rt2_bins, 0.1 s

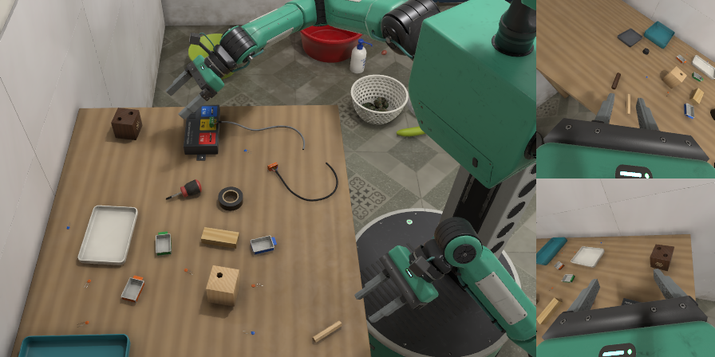R 577 -509 156, 84 -6 -54, -14 -98 -12, 100. L 521 195 149, 77 -15 -62, -8 -99 13, 40. Base. Camera 967 547 1174, -34 -54 -77, -85 53 0

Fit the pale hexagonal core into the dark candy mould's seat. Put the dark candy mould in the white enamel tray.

0 136 118 121 125 129 113 32 130 121 119 132 131 131 170 128 128 128
